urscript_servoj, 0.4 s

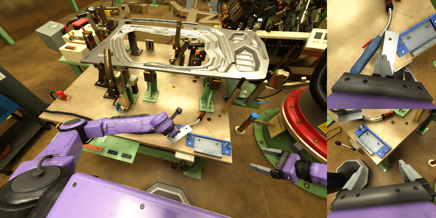R joints 81 111 75 126 102 49 -73, 376 -356 135, 37 53 -76, 82 -57 0, 94. L joints 48 39 107 119 15 87 9, 450 32 87, 37 -28 -89, -65 -76 -3, 1. Torso joints 678. Base. Head 14 53. Camera 122 18 706, 58 15 -80, 24 -97 0
servoj([1.4076, 1.9356, 1.3152, 2.1984, 1.7883, 0.8498, -1.2715]) # right
rq_move(0) # right
servoj([0.8406, 0.6762, 1.8612, 2.0783, 0.2565, 1.5174, 0.1636]) # left
rq_move(253) # left
set_torso([0.678])
set_base([0.000, 0.000, 0.0000])
set_head([0.2433, 0.9242])

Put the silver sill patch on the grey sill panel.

servoj([1.4083, 1.9366, 1.3162, 2.1988, 1.7894, 0.8519, -1.2728]) # right
servoj([0.9532, 0.4056, 1.8308, 1.7549, 0.5793, 1.3837, -0.3569]) # left
rq_move(255) # left
